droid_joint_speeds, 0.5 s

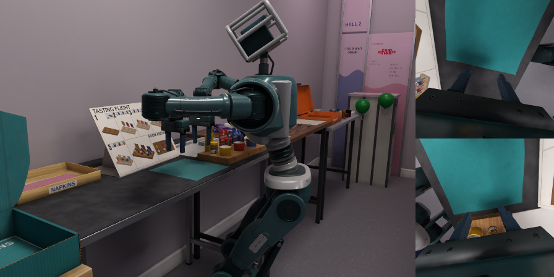R joints 106 38 -104 133 -83 79 23, 300 -111 944, 0 0 -100, 94 -34 0, 60. L joints 91 29 -89 116 -88 90 156, 365 65 945, 0 0 -100, -93 36 0, 59. Torso joints 368. Base. Camera -78 1412 1263, 22 -96 -19, -97 -23 0

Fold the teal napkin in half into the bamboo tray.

[-0.12, -0.01, -0.10, 0.01, -0.20, -0.07, 0.06, 0.45, -0.10, -0.01, -0.08, -0.01, -0.14, -0.08, 0.00, 0.47, 0.000, 0.000, -0.001, 0.000]
